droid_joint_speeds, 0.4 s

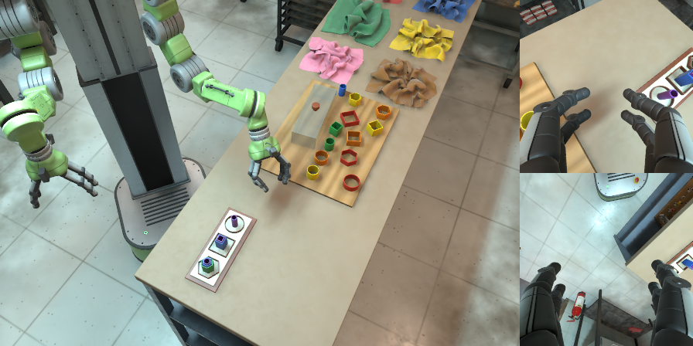R joints 2 -29 96 57 106 164 23, 469 -210 274, 11 0 -99, 15 99 1, 126, tips 18 -74 147, 18 74 147, -18 74 147, -18 -74 147. L joints 23 -14 36 89 39 -94 100, 543 346 118, 55 3 -83, 7 -100 1, 47, tips 18 31 147, 18 -32 147, -18 -31 147, -18 31 147. Torso joints 814. Base. Camera 1242 59 1237, -54 19 -82, 36 93 -2

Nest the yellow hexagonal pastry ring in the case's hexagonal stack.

[0.00, 0.01, 0.00, 0.00, -0.05, 0.06, -0.05, 0.00, 0.000, 0.000, 0.000, 0.000, 0.000, 0.000, 0.000, 0.000, 0.000, 0.000, 0.000, 0.000, 0.60, -0.02, -0.05, 0.09, 0.22, -0.13, -0.22, 0.63, 0.000, 0.000, 0.000, 0.000, 0.000, 0.000, 0.000, 0.000, 0.000, 0.000, 0.000, 0.000, -0.005, 0.000, 0.000, 0.000]
